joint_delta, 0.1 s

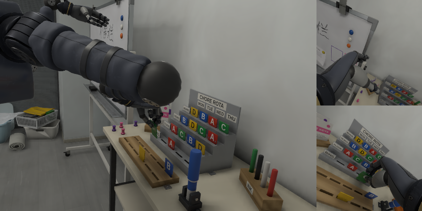R joints 48 74 -80 140 3 -91 103, 436 -336 169, 30 -18 -94, 81 -47 35, 0, tips 15 39 124, 24 52 125, 6 53 125, -10 41 57, -22 41 51. L joints 62 23 -12 111 52 -87 72, 579 111 539, 25 -83 -49, -97 -20 -15, 96, tips 15 12 123, 21 -106 124, 4 -106 125, -13 -107 122, -28 -104 102. Torso joints 749. Base. Camera -267 -816 468, 81 53 -26, 56 -82 7

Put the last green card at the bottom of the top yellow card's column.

R524412523420519489462500t501510497i499495498m500496498r499501499l500500500 L500500500500501500500500 B500500500
